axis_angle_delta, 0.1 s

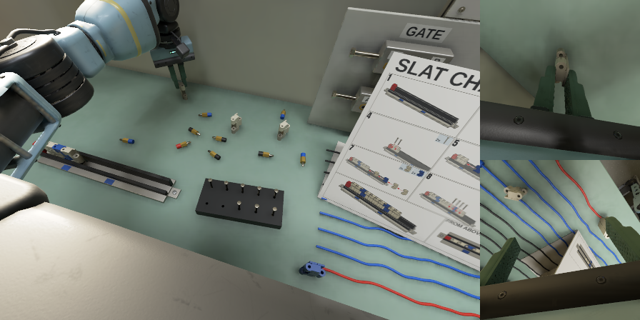R 337 -574 156, 1 1 -100, -86 51 0, 110. L 679 368 50, 0 -1 -100, -65 76 -1, 13. Base. Head 17 54. Camera 189 22 436, 56 17 -81, 30 -95 0

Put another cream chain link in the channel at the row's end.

left position: 0.0 0.0 0.3; gripper: 0.0
base: 0.0 0.0 0.0
head: 0.0 -0.1
